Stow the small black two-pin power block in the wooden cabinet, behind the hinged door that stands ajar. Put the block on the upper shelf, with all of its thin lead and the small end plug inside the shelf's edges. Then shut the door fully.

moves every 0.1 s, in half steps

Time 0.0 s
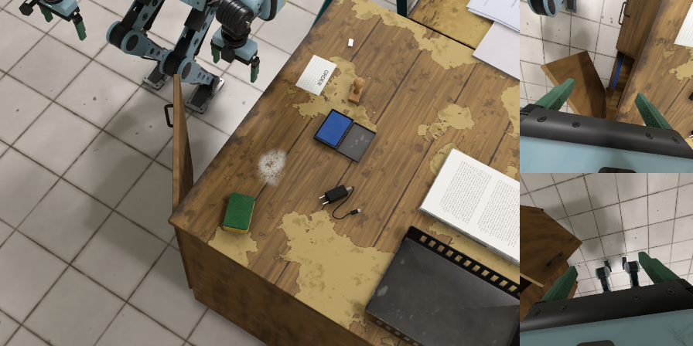C563 R374842532500600499415501553110e319810581 L494844500500600501585501447110e539795561

hold
R501492501e501512493 L501494501e508506494
R501478501e505522483 L501478501e518508487
R501464501e511516483 L501466501e522500482
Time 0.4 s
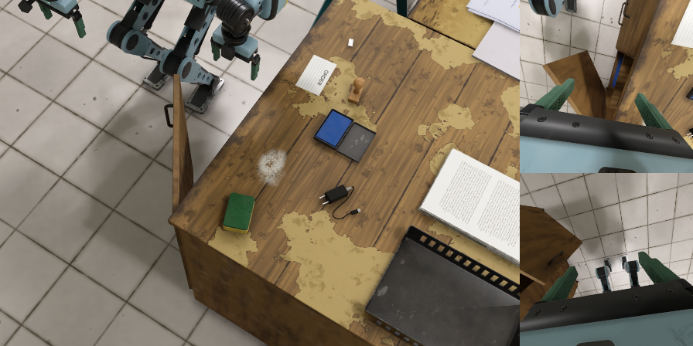C563 R374838532500600499415501553110e320812579 L494840500500600501585501447110e541796560

R500464500e512506487 L501464501e519492479
R499476499e511506491 L500476500e515494481
Re507510493 L497492497e508506483
R499504499 L497502497
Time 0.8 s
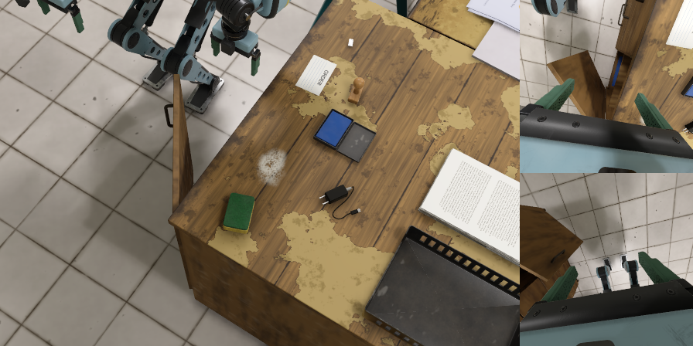C563 R374834532500600499415501553110e322814577 L494836500500600501585500447110e544796556

hold
R500498500
hold
L493506499497500503460
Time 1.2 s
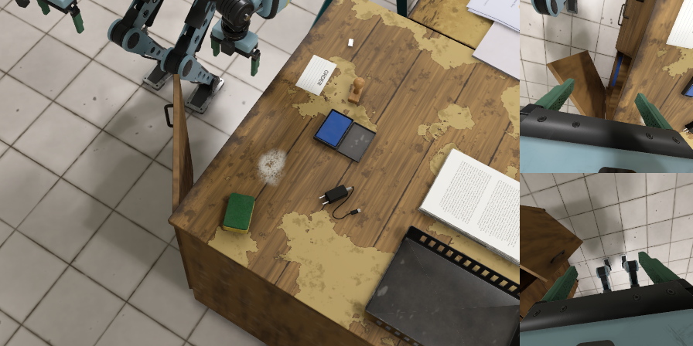C563 R374834532500600499415501553110e322814577 L493836500500600500585500447110e544796556

L472530495485500513460
L449554491474502522460
L432574489472502534460
L426584489473504544460
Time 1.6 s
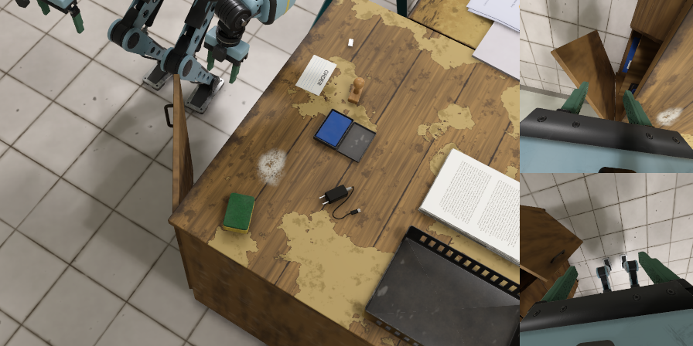C563 R374834532500600499415501553110e322814577 L481849498480597483584508446056e548804558

L429586491479506549460
L436586495488506549460
L445592498496506551466
L452596499503508549500
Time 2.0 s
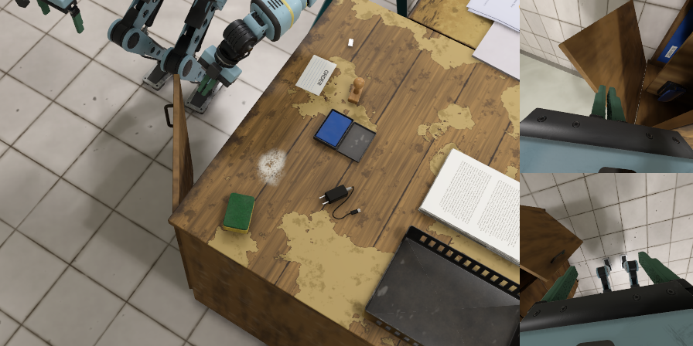C563 R374834532500600499415501553110e322814577 L469866497450584478575530441005e552812562

L466590501507510545500
L475580501508510535500
L474562498507510525500
L467544494505514515500
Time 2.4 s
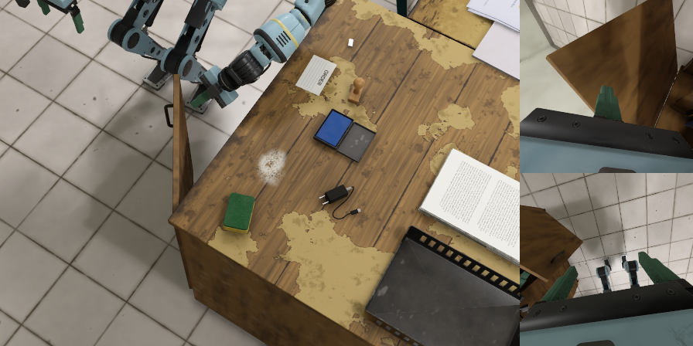C563 R374834532500600499415501553110e322814577 L461883497427567488558553438000e553821557

L453522486500518508500
L440506480496518502500
L434500474493518499500
L432498467491514498500
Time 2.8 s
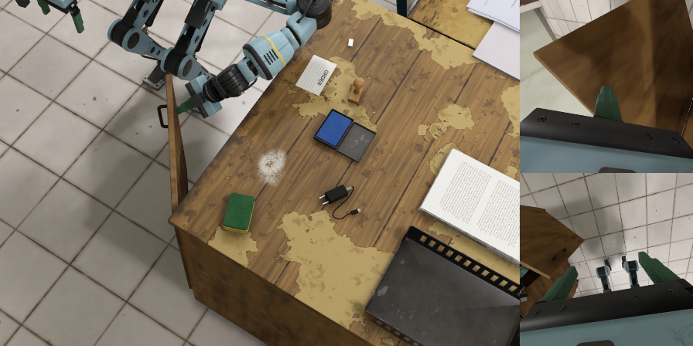C563 R374834532500600499415501553110e322814577 L450885494424565496549552430000e549828544

L428500460491512498500
L426500453490510496500
L428500445488504492500
L431500439488496489500
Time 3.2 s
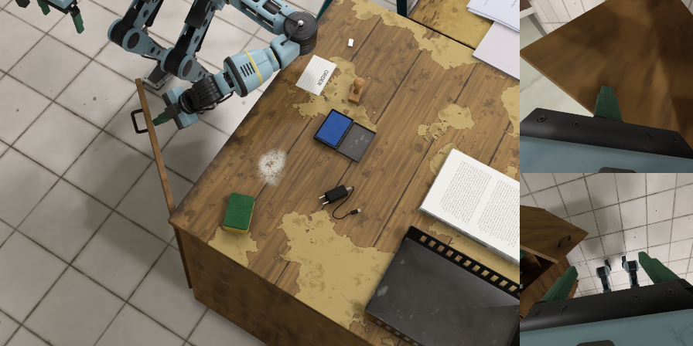C563 R374834532500600499415500553110e322814577 L432885482428569495546543422000e539836527

L437502433488490486500
L445502430488486486500e437522442
L458500434490484485500e446510453
L468500440492482485500
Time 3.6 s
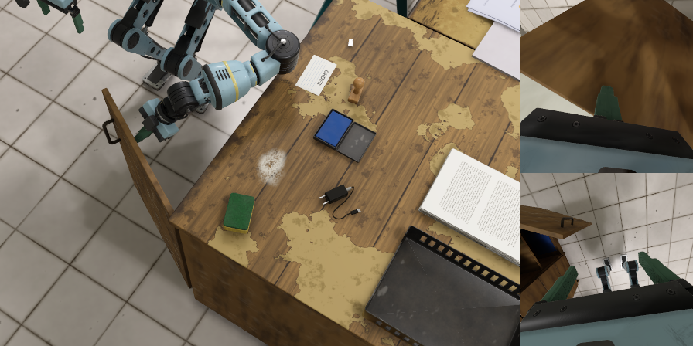C563 R374835532500600499415500553110e322814577 L421885467437575483558531424000e526841515

L477502451495482487500
L484502461497484489500
L490500466497484489500
L490502472498486490500
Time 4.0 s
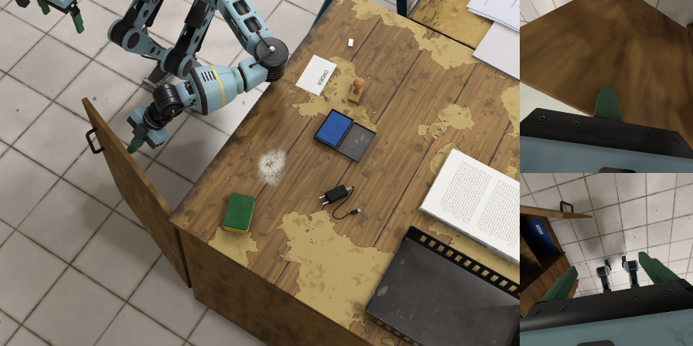C563 R374834532500600499415501553110e322814577 L418885459446580474569524432000e518843509

L494502483
hold
hold
hold
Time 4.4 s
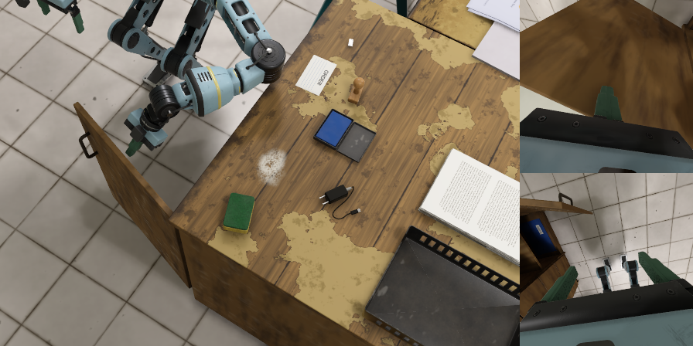C563 R374834532500600499415501553110e322814577 L417885457447581473570523433000e516843507

L500500500
L503486497500498503500
L508454491496494510500
L509422478492490523500
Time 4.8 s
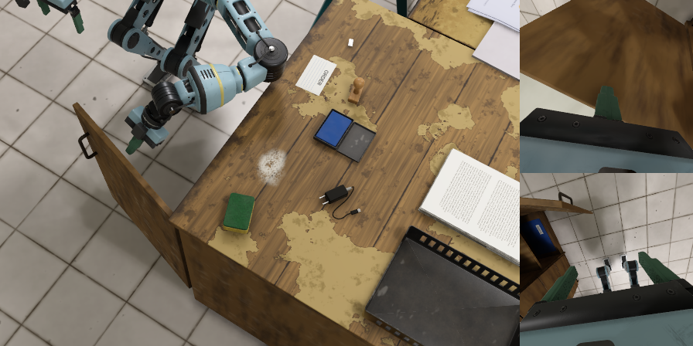C563 R374834532500600499415501553110e322814577 L418879456444577470571526434000e517842508

L500400456489484536500
L489390435488480546500e514484508
L483388421486478553500
L480388413484478556500
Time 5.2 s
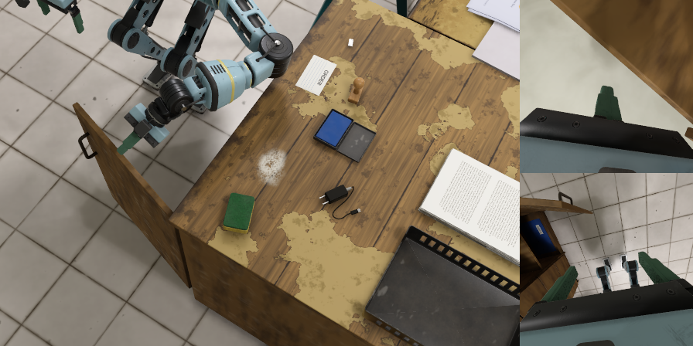C563 R374834532500600499415501553110e322814577 L416855442427551454568545442000e520839510

L477392410484480556500
L475394409482480557500
L477396408481480559500
L481398409481482559540
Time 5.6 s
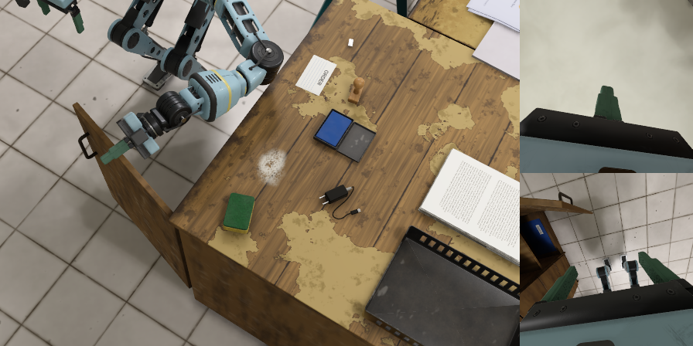C563 R374834532500600499415501553110e322814577 L411832422421511439553563443000e513842506

L489402408484482559540
L499406409485480560540
L512416410490480561540
L528430414492480561540
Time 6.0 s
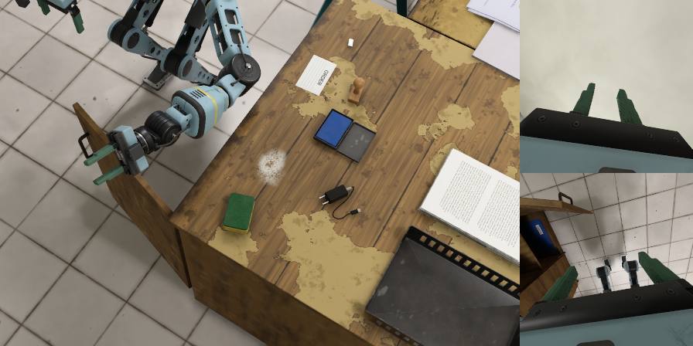C563 R374834532500600499415501553110e322814577 L411811403434472430529576442048e497849500

L548442419497478562540
L564458425502478562537
L582474435505480562500
L598488447508480562500
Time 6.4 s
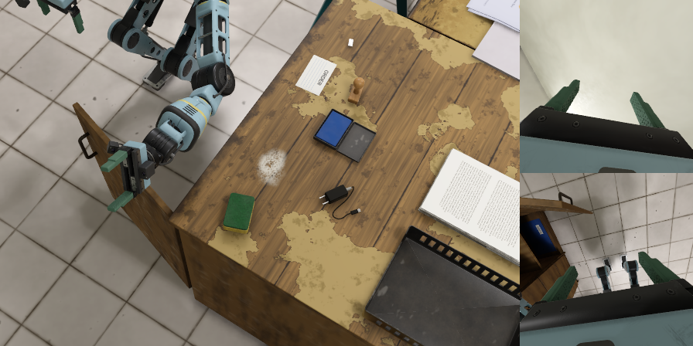C563 R374834532500600499415501553110e322814577 L427801389463449422499584445092e478855498

L614504459511480562500
L622520468511480562500
L631530479511480562500
L633540489512480560500
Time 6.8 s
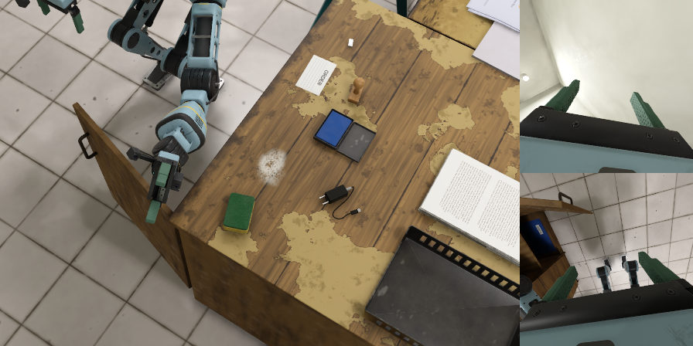C563 R374834532500600499415501553110e322814577 L454804383499446416468580449092e468862500

L634546499511480559500
L632548508509478558500
L631548515508476556500
L630550522508474556500
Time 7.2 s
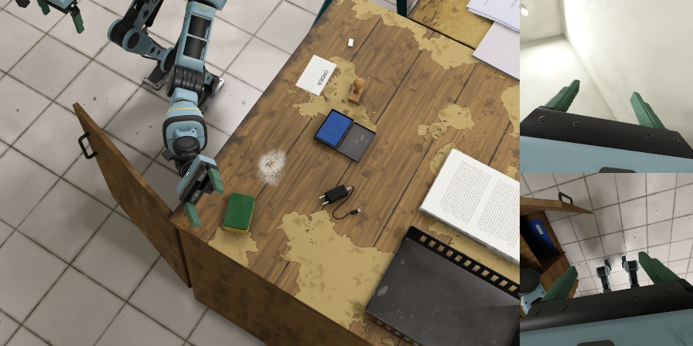C563 R374834532500600499415501553110e322814577 L483813385533458415445564447092e457865503

L630552527507472558500
L626554535504472558500
L623556543505470556500
L619556551505468556500
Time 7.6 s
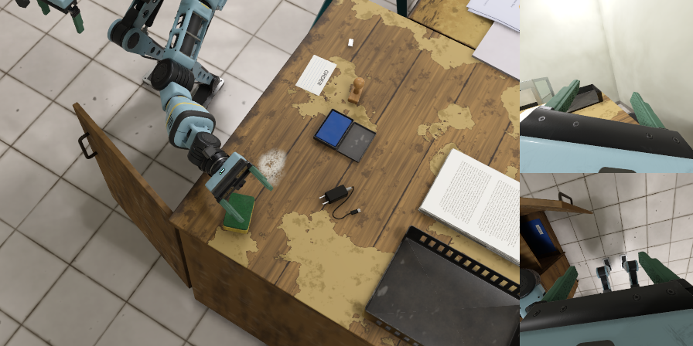C563 R374834532500600499415501553110e322814577 L510825393562481424434540436092e449860503

L615556558506466555500
L613556564506464555500
L609556565505464556500
L603554568506464555500
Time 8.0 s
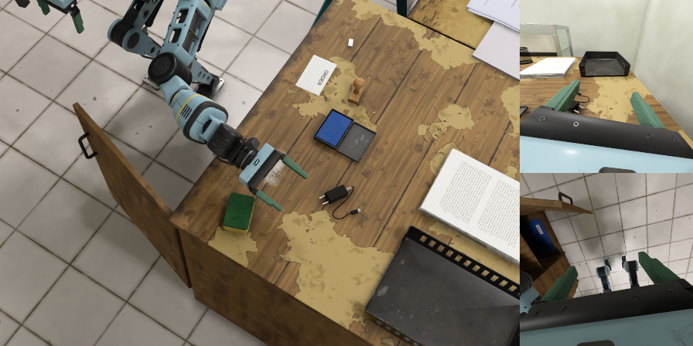C563 R374834532500600499415501553110e322814577 L534837406581514443441516421092e448851501

L596554570508466553500
L585550567506470549500
L569542558506474541500
L550530543503480530500
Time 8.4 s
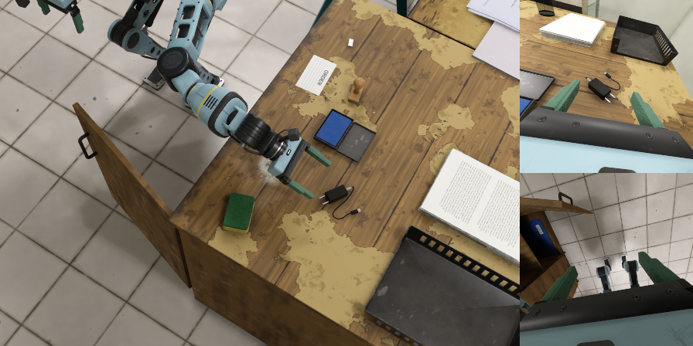C563 R374834532500600499415501553110e322814577 L551847420581543461456501410092e455841497

L525514520502488515500
hold
hold
hold
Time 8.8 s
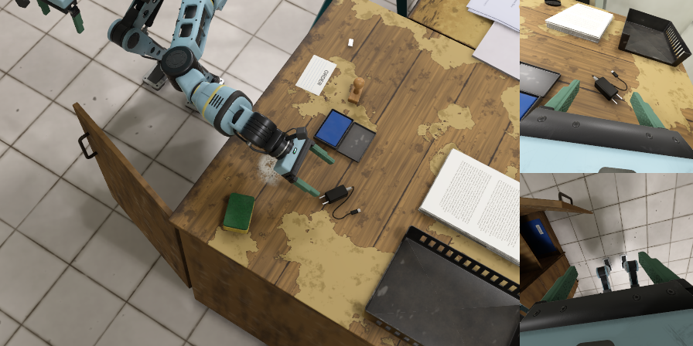C563 R374834532500600499415501553110e322814577 L553849421580547464459500409092e458839497

L524514489500502500500
L547528478500504500500
L556538475
L543538477
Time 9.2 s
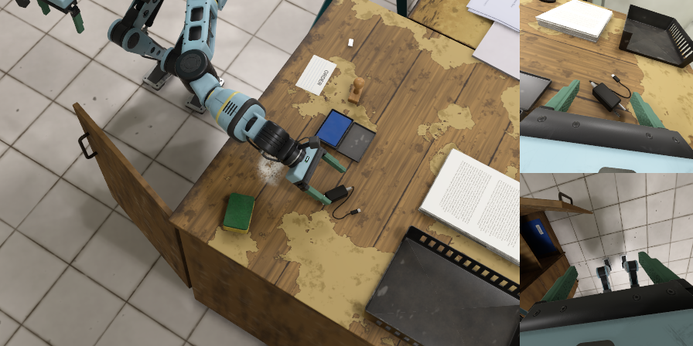C563 R374834532500600499415501553110e322814577 L562855417580547463457500410092e467841496

L529534480499502499500
L519530485
L512528490
L508526491
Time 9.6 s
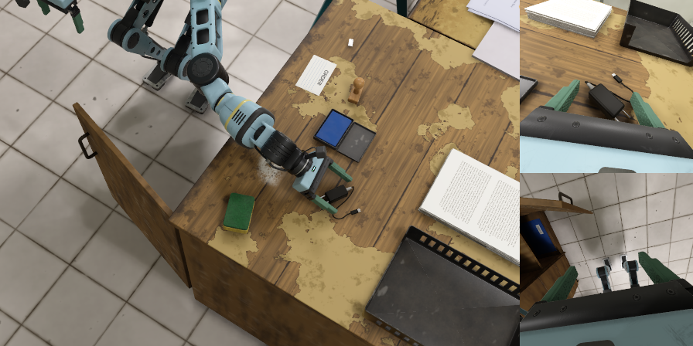C563 R374834532500600499415501553110e322814577 L566861414580547462457500410092e475844496

L505516494
hold
L501510499501500501460
L500508500503500500460
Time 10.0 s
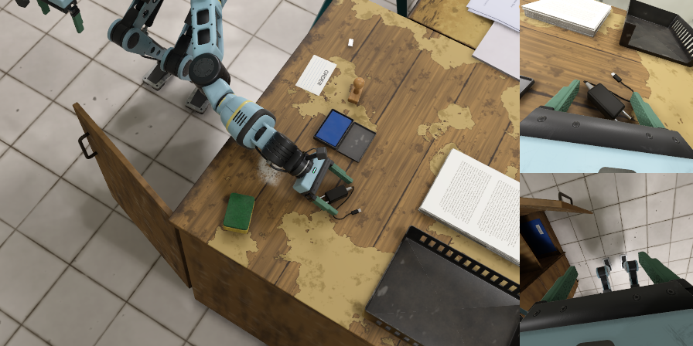C563 R374834532500600499415501553110e322814577 L566862413580546460456499410086e476845496

L501508499503500500460
L503508503504500501460
L503508503504500501460
L501508501503498500490
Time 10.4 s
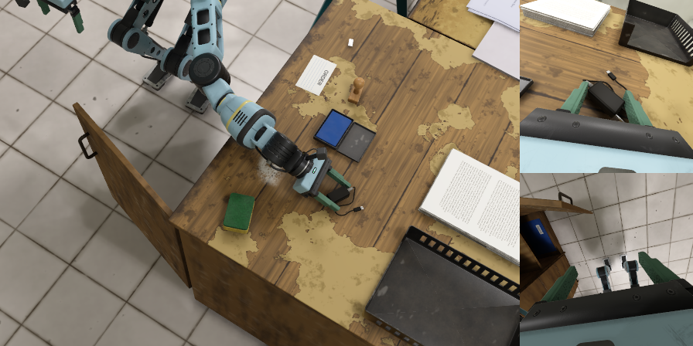C563 R374834532500600499415501553110e322814577 L566862413579546460456499410063e476845496

L501508501503498500490
L501508501504500501490
hold
hold
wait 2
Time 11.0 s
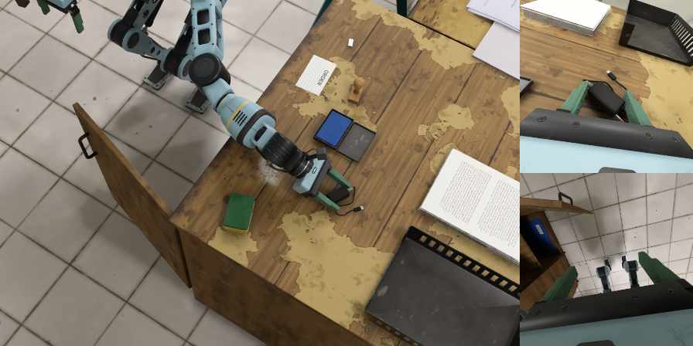C563 R374834532500600499415501553110e322814577 L566862413579546460456499410063e477845496

L500498506
L499484510506498500500
L495464512
L491444516
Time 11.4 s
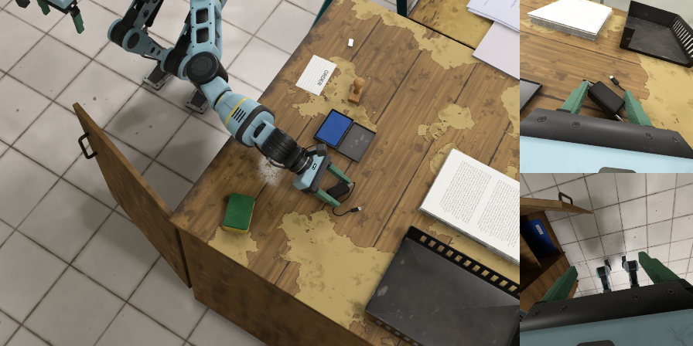C563 R374834532500600499415500553110e322814577 L566858415580547462457501410063e475843496

L487428523
L480418531
L479418535
L479430535
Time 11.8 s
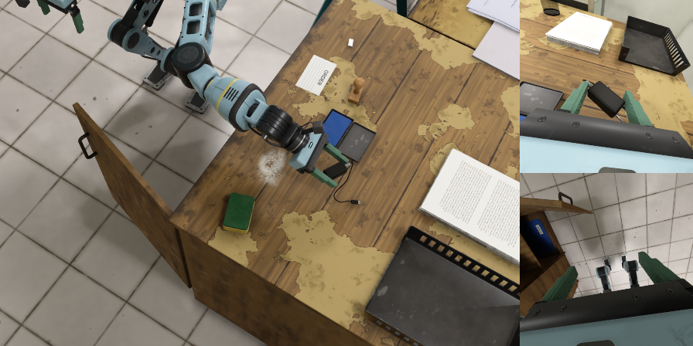C563 R374834532500600499415500553110e322814577 L562840422580547462457501410063e466833496

L488458522
hold
hold
hold
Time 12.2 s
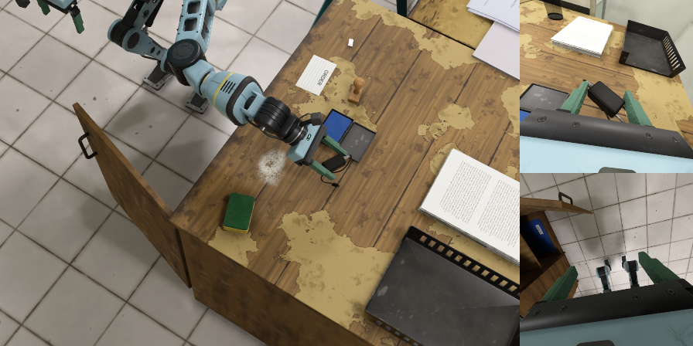C563 R374834532500600499415500553110e322814577 L561836424580547462457501410063e463830496

hold
hold
hold
hold
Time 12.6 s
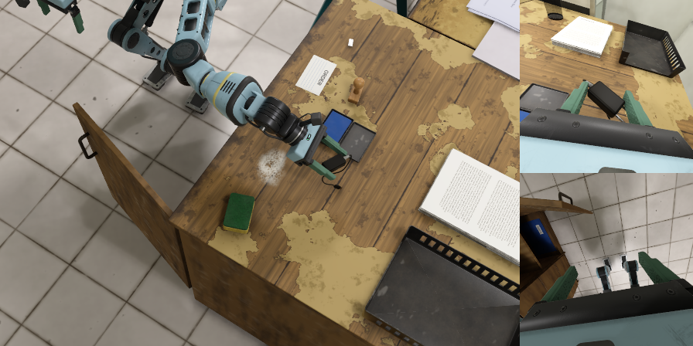C563 R374834532500600499415501553110e322814577 L561836424580547462457501410063e463830496

hold
hold
hold
hold
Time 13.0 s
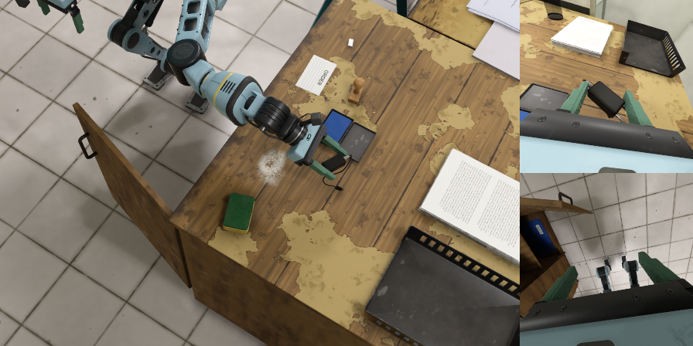C563 R374834532500600499415501553110e322814577 L561836424580547462457501410063e463830496

hold
hold
hold
hold
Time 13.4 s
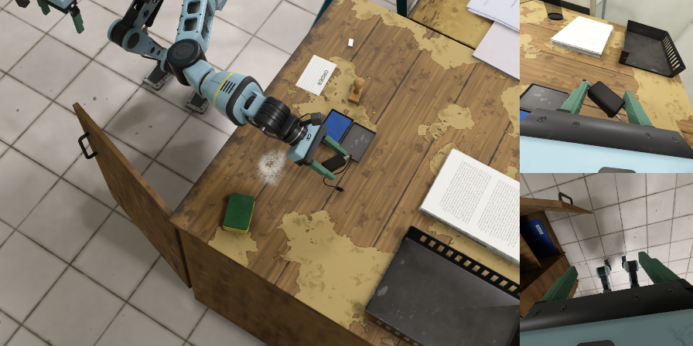C563 R374834532500600499415501553110e322814577 L561836424580547462457501410063e463830496

hold
hold
hold
hold
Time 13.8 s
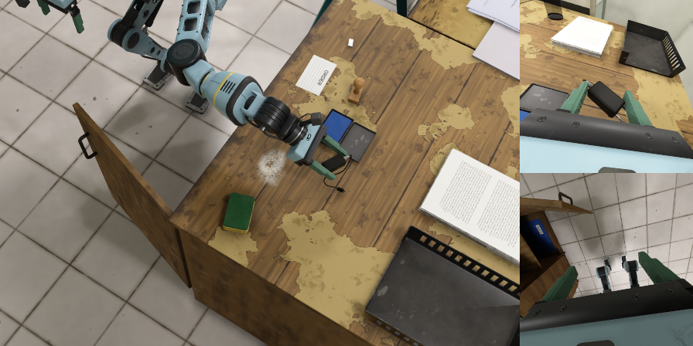C563 R374834532500600499415501553110e322814577 L561836424580547462457501410063e463830496

hold
hold
hold
hold
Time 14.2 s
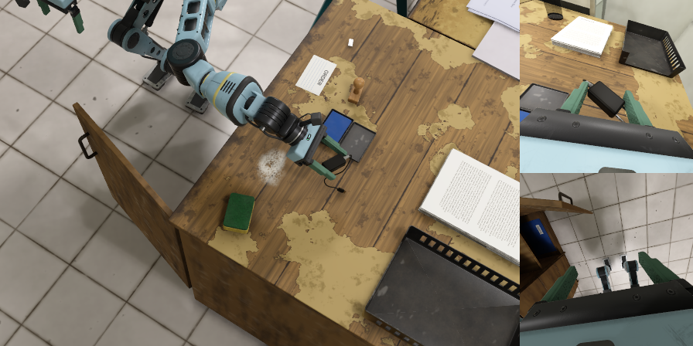C563 R374834532500600499415501553110e322814577 L561836424580547462457501410063e463830496

hold
hold
L471492517499496483500
L439486534497494465500
L410480542495494449500
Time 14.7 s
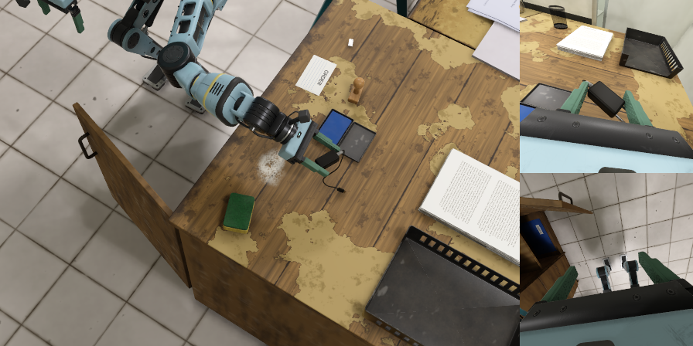C563 R374834532500600499415501553110e322814577 L554835427586537463459505409063e453837498

R500500500 L399478548494494442500
L387478548491496440500
L380478547486498438500
L379482546482500437500
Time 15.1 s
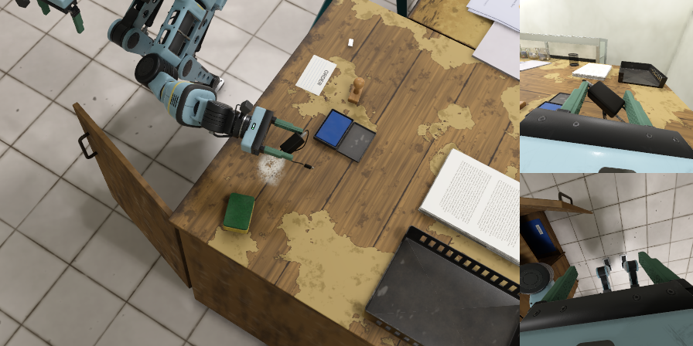C563 R374834532500600499415500553110e322814577 L530830437594496465466515407063e436867511

L379492546478502439500
L380510547472502447500
L385528551468504455500
L395548555465504462500
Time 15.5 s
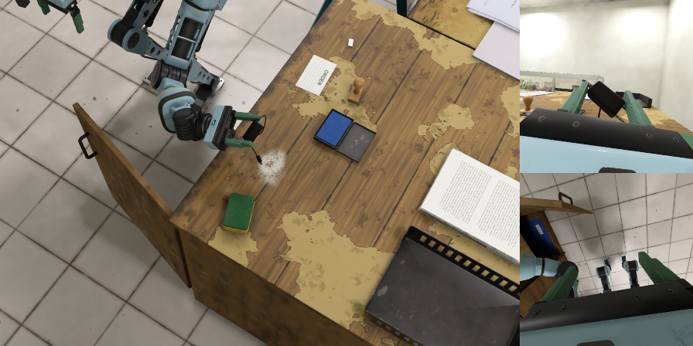C563 R374834532500600499415501553110e322814577 L507831446585459467469511406063e443895530

L405564556463504469500
L417578557462504476500
L429590557464504483500
L443604550468504490500
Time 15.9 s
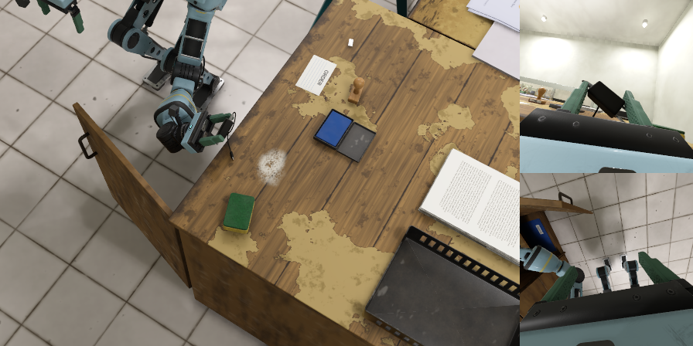C563 R374834532500600499415501553110e322814577 L486849459573435480466491406063e454908544

L459614544474504498500
L484622532483500509500
L509626519491496519500
L538626503501492531500
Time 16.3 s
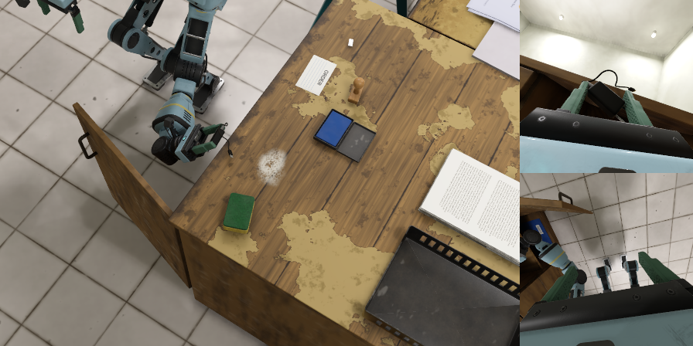C563 R374834532500600499415501553110e322814577 L482875465576436489467477409063e455910548

L560622491513492542500
L578614480520492552500
L590606474525492556500
L599594469526494557500
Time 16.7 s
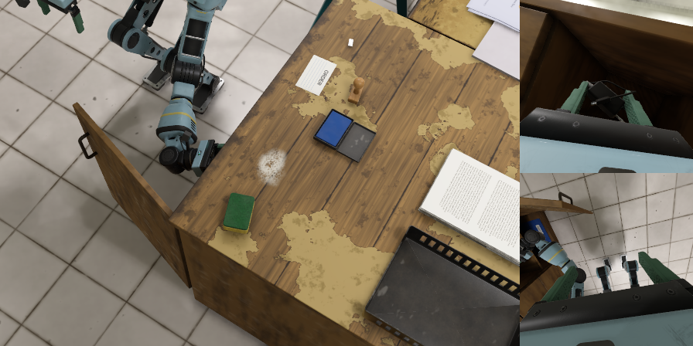C563 R374834532500600499415501553110e322814577 L495897462592463488479478405063e453908545

L605582466528498558500
L609560465528502561500
L612542464526506560500
L610540466523508557500
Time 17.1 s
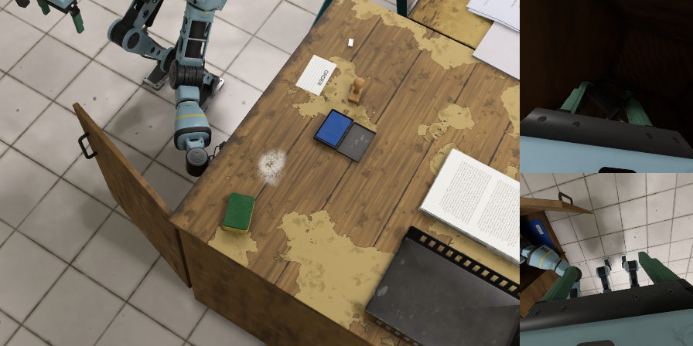C563 R374834532500600499415501553110e322814577 L521914454598513485486493401063e453905538

L602550469520508552500
L577572476514506540500
L552590485510506528500
L529586492506504514500
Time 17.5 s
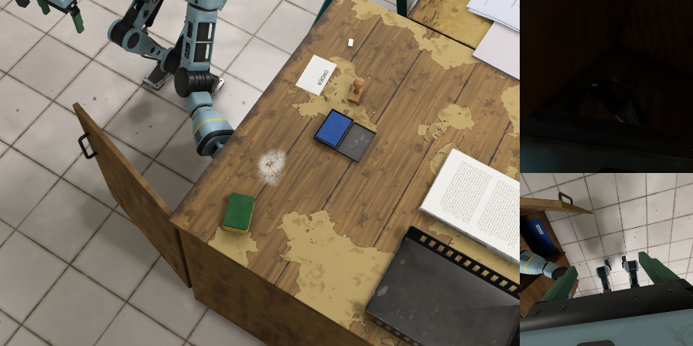C563 R374834532500600499415501553110e322814577 L538929449589543484483499402063e461900529

L517572497503502508500
L507556498
L506544500
L503536500
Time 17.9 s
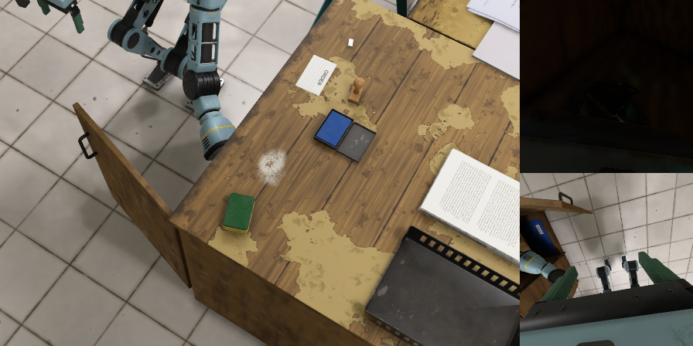C563 R374834532500600499415501553110e322814577 L540943448587547484482500402063e467900528

L501530499
L499518499
L500506500
hold
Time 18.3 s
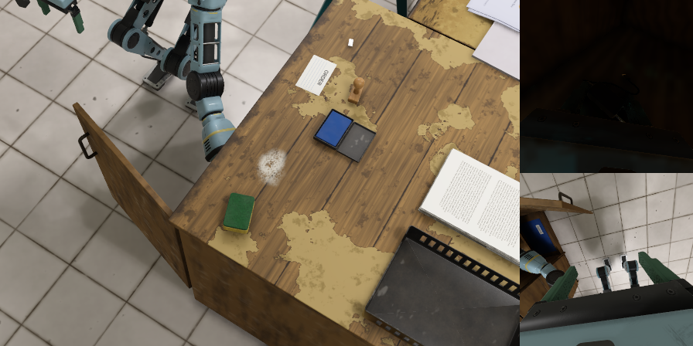C563 R374834532500600499415501553110e322814577 L540947448587547484482500402063e469900527

hold
L500500500501500501526
hold
hold
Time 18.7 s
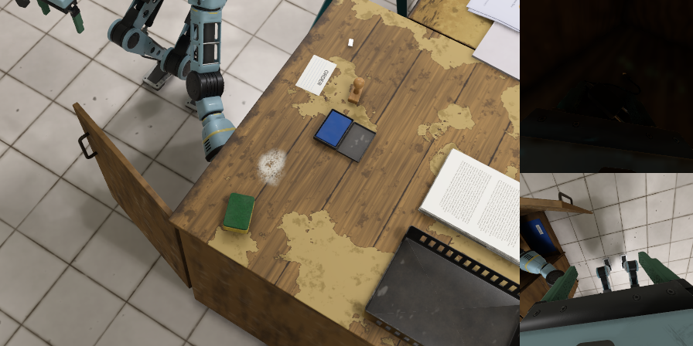C563 R374834532500600499415501553110e322814577 L540947448587547484482501402079e469900527

hold
L499496499
L494484497499502499500
L484472496499504499500
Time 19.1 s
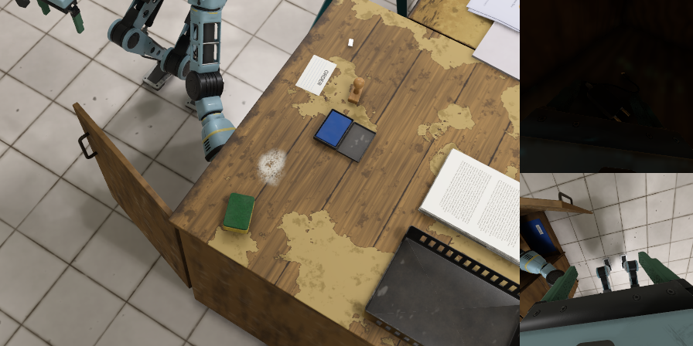C563 R374834532500600499415501553110e322814577 L540946448587547484481500402089e468900527

L476460494497508497500
L466452490496512496500
L450446481491520495500
L432440467486532492500
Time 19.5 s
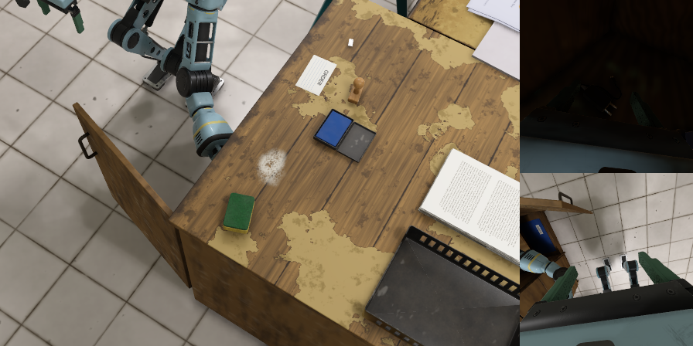C563 R374834532500600499415500553110e322814577 L532935445586544473471497404089e459902532

L419444455480542489500
L413450447475550488500
L407458444474554490500
L403462449474556493460
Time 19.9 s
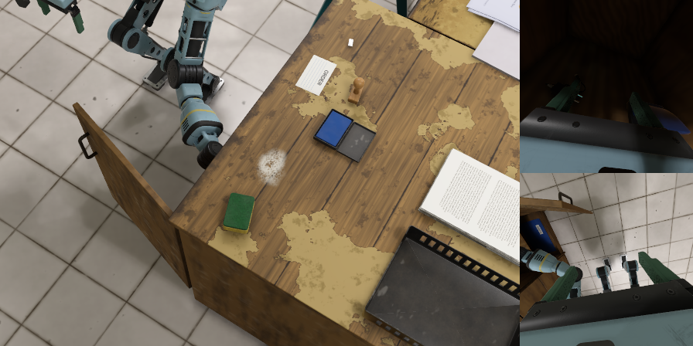C563 R374834532500600499415500553110e322814577 L513924435573530439440485421089e452907543

L395466455479558494460
L385468462484560494460
L377468474491558489460e548528545
L375470485497554486460e565526538
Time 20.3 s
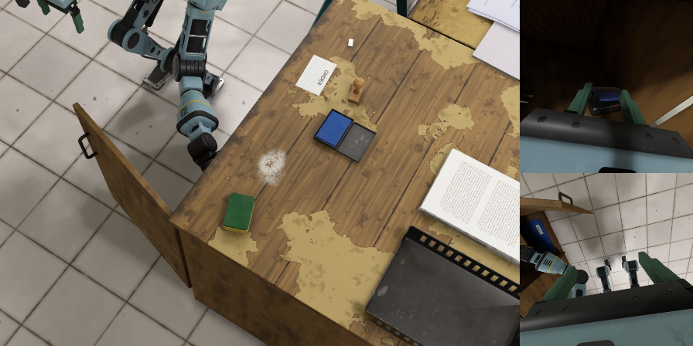C563 R374834532500600499415501553110e322814577 L489916427542517411412482456044e456912552

L375476496504548481460
L380480503506542479471
L396486510506534479500
L420490510506526481500
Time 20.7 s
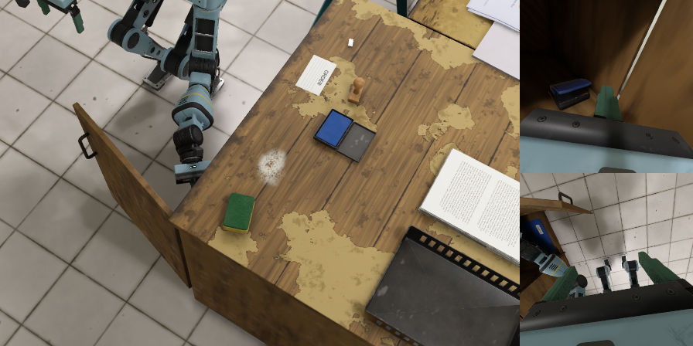C563 R374834532500600499415501553110e322814577 L463911427515516402401497484000e466915557

L456496506504514487500
L487500502
hold
hold
